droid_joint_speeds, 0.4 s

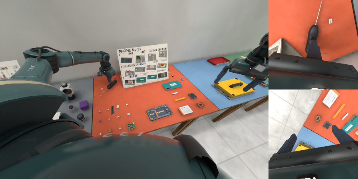R joints 96 25 -92 51 -86 94 -155, 616 -234 234, 0 0 -100, 0 100 0, 110. L joints 81 62 -102 70 93 -70 6, 492 475 57, 0 0 -100, 3 100 0, 0. Torso joints 380. Base. Head 28 47. Camera 99 38 548, 60 32 -73, 47 -88 0

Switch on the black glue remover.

[0.00, 0.00, 0.00, 0.00, 0.00, 0.00, 0.00, 0.00, -0.10, -0.08, 0.01, -0.10, 0.01, 0.08, -0.03, 1.00, 0.000, 0.000, 0.000, 0.000, 0.00, 0.00]
